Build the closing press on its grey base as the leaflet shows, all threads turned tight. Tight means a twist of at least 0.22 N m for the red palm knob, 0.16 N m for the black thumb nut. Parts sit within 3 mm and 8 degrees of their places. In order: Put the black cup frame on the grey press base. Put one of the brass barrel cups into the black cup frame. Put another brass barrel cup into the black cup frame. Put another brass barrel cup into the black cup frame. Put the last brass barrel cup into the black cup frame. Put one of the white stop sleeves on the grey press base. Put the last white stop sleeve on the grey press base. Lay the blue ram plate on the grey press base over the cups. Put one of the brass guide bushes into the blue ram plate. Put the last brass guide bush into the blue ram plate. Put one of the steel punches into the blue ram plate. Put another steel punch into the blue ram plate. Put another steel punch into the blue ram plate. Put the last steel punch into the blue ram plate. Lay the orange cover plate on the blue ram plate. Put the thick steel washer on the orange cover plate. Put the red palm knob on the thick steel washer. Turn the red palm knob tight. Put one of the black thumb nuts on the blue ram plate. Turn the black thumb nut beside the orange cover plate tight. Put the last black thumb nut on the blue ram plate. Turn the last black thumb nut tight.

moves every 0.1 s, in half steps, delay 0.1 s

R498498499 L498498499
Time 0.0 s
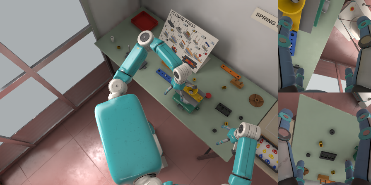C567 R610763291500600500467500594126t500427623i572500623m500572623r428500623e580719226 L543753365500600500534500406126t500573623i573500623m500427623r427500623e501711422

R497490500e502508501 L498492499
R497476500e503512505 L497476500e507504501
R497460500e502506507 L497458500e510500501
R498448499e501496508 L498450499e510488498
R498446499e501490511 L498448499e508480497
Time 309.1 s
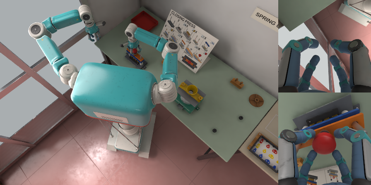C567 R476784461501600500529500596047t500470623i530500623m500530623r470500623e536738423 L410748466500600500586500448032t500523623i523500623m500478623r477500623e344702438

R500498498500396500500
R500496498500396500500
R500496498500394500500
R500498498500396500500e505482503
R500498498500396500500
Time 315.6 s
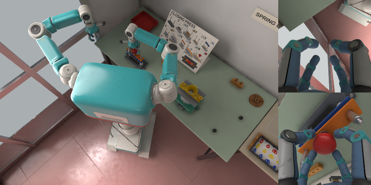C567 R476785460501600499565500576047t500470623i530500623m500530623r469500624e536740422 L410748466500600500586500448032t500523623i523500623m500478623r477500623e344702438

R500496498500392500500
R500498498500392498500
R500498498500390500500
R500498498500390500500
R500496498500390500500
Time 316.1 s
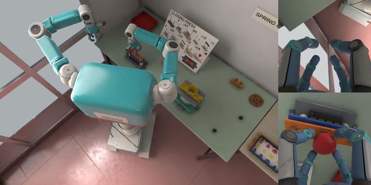C567 R476785460501600500470500595048t500469623i530500623m500530623r469500624e537735423 L410748466500600500586500448032t500523623i523500623m500478623r477500623e344702438

R500496498500390500500e503482504
R500496498500390500500
R500496498502390500500
R500498498500392500500
R500498498500392498500
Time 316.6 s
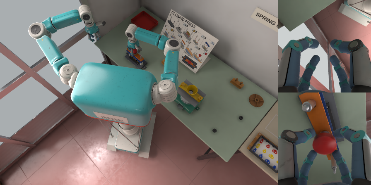C567 R476784460500600501403500524048t500469623i530500623m500530623r469500624e539732424 L410748466500600500586500448032t500523623i523500623m500478623r477500623e344702438

R500498500500390500500
R500496500500390500500
R500496498502392500500e502486502
R500498498502390500500
R500498498500390500500
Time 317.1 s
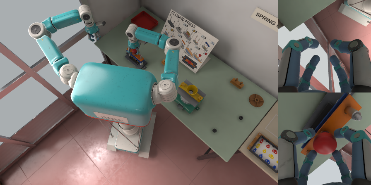C567 R476784461499600501428500431048t500469623i530500623m500530623r469500624e539730424 L410748466500600500586500448032t500523623i523500623m500478623r477500623e344702438

R500498498500390500500
R500496498500390500500t500505500i496500500m500496500r505500500
R500496498500390500500t500506500m500495500r506500500
R500496498500390500500t500506500i496500500m500495500r506500500
R500498498502390500500t500506500i496500500m500495500r506500500e498490502
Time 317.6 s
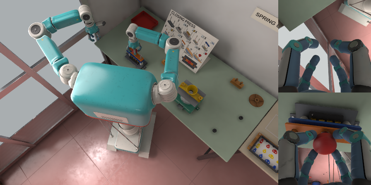C567 R476784461498600499521500402040t500474624i528500623m500527623r473500624e539728424 L410748466500600500586500448032t500523623i523500623m500478623r477500623e344702438

R500498498502406500500t500501500i496500501m500498500
R500498498500480500500t500503499i498500500m500496499r504500499
R500498498500562500500t500506497i493500497m500491496r509500496
R500498498500602500500t500510496i488500495m500486495r514500494
R500498498500610500500t500510495i487500494m500485494r515500493
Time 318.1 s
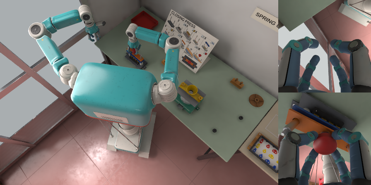C567 R476785461498600500537500407037t500476623i526500623m500526623r476500624e539727424 L410748466500600500586500448032t500523623i523500623m500478623r477500623e344702438

R500498498500610500500t500510496i487500495r514500494e500502500
R500496498500610500500
R500496498500610500500
R500496498500610500500
R500496498500610500500
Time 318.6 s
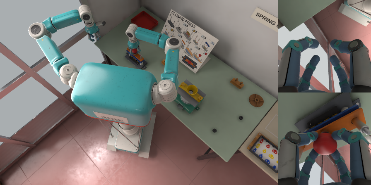C567 R476785461499600501441500420036t500476623i525500623m500525623r476500623e539729424 L410748466500600500586500448032t500523623i523500623m500478623r477500623e344702438

R500496498500608500500
R500496498500610500500
R500496498500610502500e498502500
R500496498502610500500
R500496498500610500500
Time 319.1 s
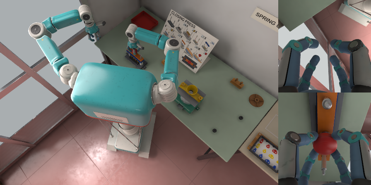C567 R476785461500600501400500507036t500476623i525500623m500525623r476500623e539731424 L410748466500600500586500448032t500523623i523500623m500478623r477500623e344702438

R498496498500610500500
R498496498500610500500
R498496498500610500500
R498496498502610502500
R498496498502610502500
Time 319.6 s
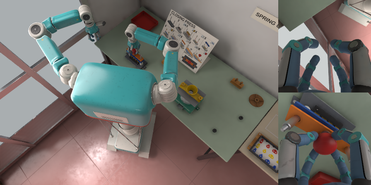C567 R476785460502600500454501589036t500476623i525500623m500525623r476500623e537734423 L410748466500600500586500448032t500523623i523500623m500478623r477500623e344702438

R498498500500610500500e496508499
R500496500500610500500
R500496500500610500500
R500496500500610502500
R500496500500610500500
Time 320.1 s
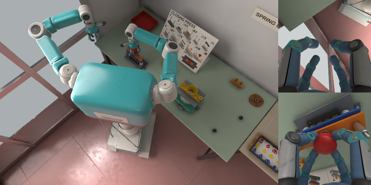C567 R476785460501600499551501586036t500476623i525500623m500525623r476500623e537737423 L410748466500600500586500448032t500523623i523500623m500478623r477500623e344702438

R500498500500608500500
R500496500502610500500
R500496498502610500500e497512496
R500498498500602500500
R500498498500564500500
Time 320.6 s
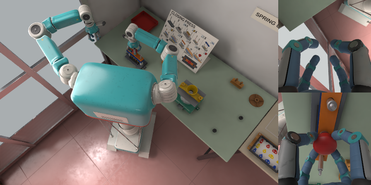C567 R476785460500600499600500503036t500476623i525500623m500525623r476500623e536742422 L410748466500600500586500448032t500523623i523500623m500478623r477500623e344702438

R500496500500526500500
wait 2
Rt500507497i490500496m500489496r510500496
Rt500502499i497500499m500496499r504500499
Rt500499500i501500500m500501500r499500500
R500496498500490500500t500498500i502500500m500502500r498500500
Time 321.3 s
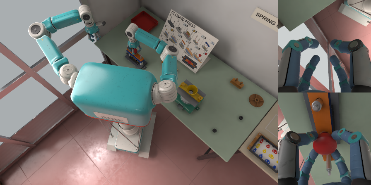C567 R476785461499600498599500484037t500475623i526500623m500526623r475500623e535743421 L410748466500600500586500448032t500523623i523500623m500478623r477500623e344702438

R500498498500454500500t500497500i503500500m500503500r497500500
R500498498502416500500t500496500i504500500m500504500r496500500
R500498498502396500500i503500500
R500496498500390498500m500502500r497500500
R500498498500390498500t500499500e503478506
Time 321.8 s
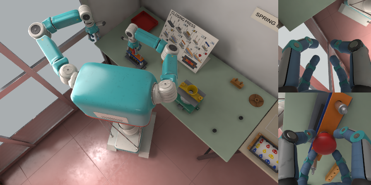C567 R476785460500600499590500544046t500471623i530500623m500530623r471500624e536741422 L410748466500600500586500448032t500523623i523500623m500478623r477500623e344702438

R500498498500390500500t500499500
R500496498500390500500
R500496498500392500500
R500498498500390500500
R500498498500390500500
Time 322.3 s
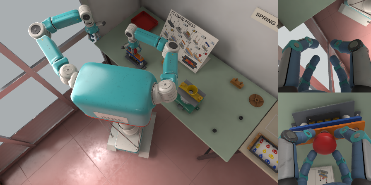C567 R476785461501600500510500600048t500470623i530500623m500530623r469500624e537736423 L410748466500600500586500448032t500523623i523500623m500478623r477500623e344702438

R500496498500390498500
R500496498500390498500e505482503
R500498498500390500500
R500496498500392500500
R500496498500392500500
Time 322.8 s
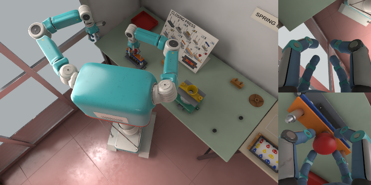C567 R476785461501600501420500561048t500470623i530500623m500530623r469500624e538733424 L410748466500600500586500448032t500523623i523500623m500478623r477500623e344702438

R500498498500390500500
R500498498500390500500
R500496498500390500500e502486502
R500496498500390498500
R500496500502390500500
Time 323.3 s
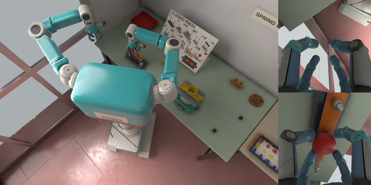C567 R476785461499600501407500465048t500470623i530500623m500530623r469500624e539730424 L410748466500600500586500448032t500523623i523500623m500478623r477500623e344702438

R500498498500390500500
R502498498500392500500
R500498498500390500500
R500496498500390500500t500504500i496500501m500495500r505500500
R500496498502390500500t500505500r506500500e498488502
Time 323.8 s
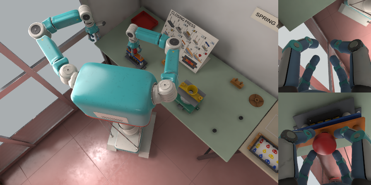C567 R476785460498600500491500400046t500470623i530500623m500530623r470500624e539729424 L410748466500600500586500448032t500523623i523500623m500478623r477500623e344702438

R500498498502390500500t500505500i495500500m500495500r506500500
R500498498500392500500t500505500i494500500m500495500r506500500
R500498498500406500500t500502499i496500499m500497499r504500499
R500498498500480500500t500506498i491500497m500492497r509500497
R500498498500560500500t500508497i487500495m500488495r513500495
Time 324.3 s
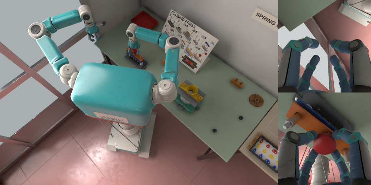C567 R476785461498600499564500423038t500474623i526500624m500526624r475500624e539727424 L410748466500600500586500448032t500523623i523500623m500478623r477500623e344702438

R500498498500602500500t500506498i490500496m500491497r510500496e500502500
R500498498500610500500m500491497
R500496498500610500500
R500496498500610500500
R500498498500610500500
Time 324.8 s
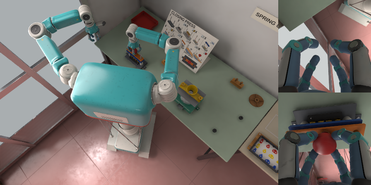C567 R476785461499600500477500403037t500475623i525500623m500525623r475500623e539728424 L410748466500600500586500448032t500523623i523500623m500478623r477500623e344702438

R500498498500610500500e498502500
R500496498500610500500
R500496498500610500500
R500498498500610500500
R500498498500610500500
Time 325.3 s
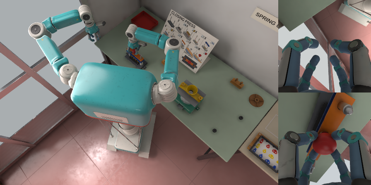C567 R476785461500600501405500468037t500475623i525500623m500525623r475500623e539730424 L410748466500600500586500448032t500523623i523500623m500478623r477500623e344702438

R500496498500610500500
R500496498500610502500
R500498498500608502500e498506500
R500498498500610500500
R500496498500610500500
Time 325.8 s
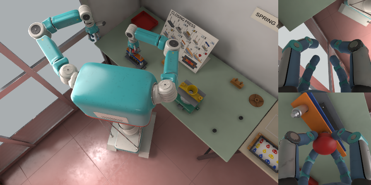C567 R476785461501600501422500563037t500475623i525500623m500525623r475500623e538732423 L410748466500600500585500448032t500523623i523500623m500478623r477500623e344702438

R500496498500610500500
R500498498500610500500
R500498498500610500500
R500496498502610500500
R500496498500610500500e498510498
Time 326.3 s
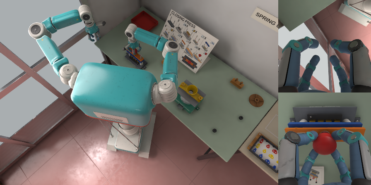C567 R476785461501600499512501599037t500475623i525500623m500525623r475500623e537736423 L410748466500600500586500448032t500523623i523500623m500478623r477500623e344702438

R500498498500610500500
R500496500502610500500
R500496498502610500500
R500498498500610502500
R500498498500610502500e499514496
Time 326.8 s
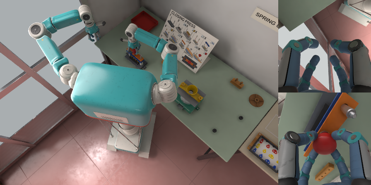C567 R476785460501600499591500542037t500475623i525500623m500525623r475500623e536740422 L410748466500600500586500448032t500523623i523500623m500478623r477500623e344702438

R500496498500602500500
R500496498500564500500
R500498498500524500500
hold
hold
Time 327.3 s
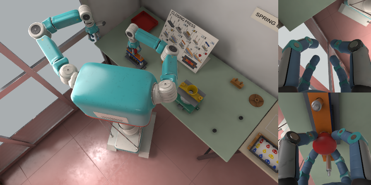C567 R476785460499600498599501484037t500475623i525500623m500525623r475500623e536743421 L410748466500600500586500448032t500523623i523500623m500478623r477500623e344702438

Rt500505498i493500498m499493498r507500497
Rt500502499i498500499m500498499r503500499
Rt500499500i501500500m500501500r499500500
R500496498500492500500t500498500i502500500m500502500r498500500
R500496498500456500500t500497500i503500500m500503500r497500500
R500498500500416500500t500496500i504500500m500504500r496500500
R500498498502396500500r496500500
R500496498502390500500
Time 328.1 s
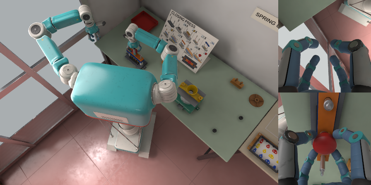C567 R476785461500600498599501516044t500471623i529500623m500528623r472500623e536741422 L410748466500600500586500448032t500523623i523500623m500478623r477500623e344702438

R500496498500390500500
R500498498500390498500e503478506
R500498500500390500500
R500496498500392500500
R500496498500390500500
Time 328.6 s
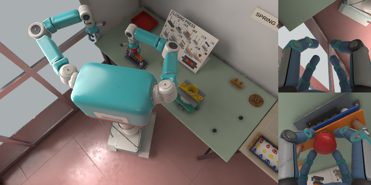C567 R476785461501600499539500592048t500470623i531500623m500531623r469500623e537737423 L410748466500600500585500448032t500523623i523500623m500478623r477500623e344702438

R500496498500390500500
R500498498500390500500
R500498498500390500500
R500496498500390500500e506482501
R500496498502390500500
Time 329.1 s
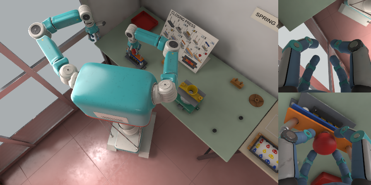C567 R476785461501600500442500582048t500470623i531500623m500531623r469500623e538734423 L410748466500600500586500448032t500523623i523500623m500478623r477500623e344702438

R500498498502390500500
R500498498500392498500
R500496500500392498500
R500496498500390500500
R500498498500390500500
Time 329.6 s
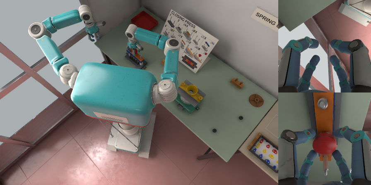C567 R476785461500600501400500495048t500470623i531500623m500531623r469500623e539731424 L410748466500600500586500448032t500523623i523500623m500478623r477500623e344702438

R500498498500390500500
R500498498500390500500e502486502
R500496498500390500500
R500496500502390500500
R500498498502392500500t500504500i495500500m500496500r505500500
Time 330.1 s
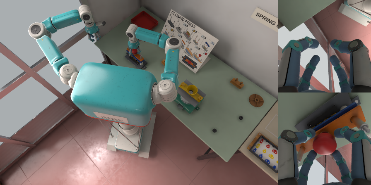C567 R476785460499600500452500412048t500470623i531500623m500531623r469500623e539728424 L410748466500600500586500448032t500523623i523500623m500478623r477500623e344702438

R500498498500392500500t500505500i494500500m500495500r506500500
R500496498500390500500t500505500m500495500
R500496498500390500500t500505500i494500500m500495500r506500500
R500498498500404500500t500501499i498500499m500499499r502500499
R500498498500480500500t500504498i493500497m500494497r507500497e500496500
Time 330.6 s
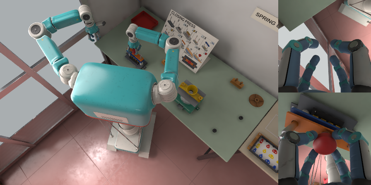C567 R476785461498600499549500413039t500474623i526500624m500526623r474500624e539728424 L410748466500600500586500448032t500523623i523500623m500478623r477500623e344702438

R500498498500562500500t500507497i488500495m500489496r512500495
R500498498500602500500t500509496i485500494m500486495r514500494
R500496498500608500500t500509497i486500495
R500496498500608500500m500488496r513500495
R500496498500610500500e502500500
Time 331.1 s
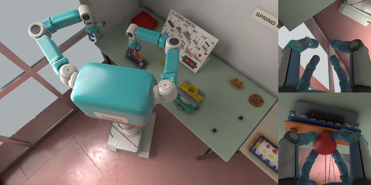C567 R476785461498600500508500400036t500476622i525500623m500525622r476500623e539728424 L410748466500600500586500448032t500523623i523500623m500478623r477500623e344702438

R500496498500610500500
R500496498500610500500
R500496498500610500500
R500496498500610500500
R498496498500610500500
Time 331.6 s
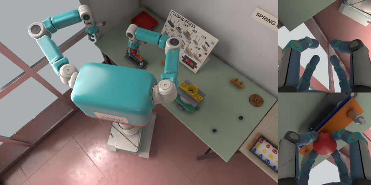C567 R476785461499600501414500449036t500476623i525500623m500525623r476500623e539730424 L410748466500600500586500448032t500523623i523500623m500478623r477500623e344702438

R498496498500610500500
R500496498500610500500e496502501
R500496498500610500500
R500496498500608500500
R500496498500610500500
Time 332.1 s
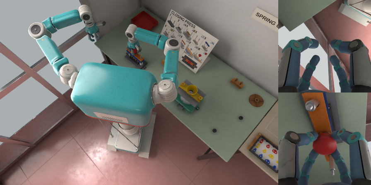C567 R476785460501600501407500537036t500476623i525500623m500525623r476500623e538731424 L410748466500600500586500448032t500523623i523500623m500478623r477500623e344702438

R500496498500610500500
R500496498502610500500
R500496500502610500500
R500496500500610500500e498508498
R500496500500610502500
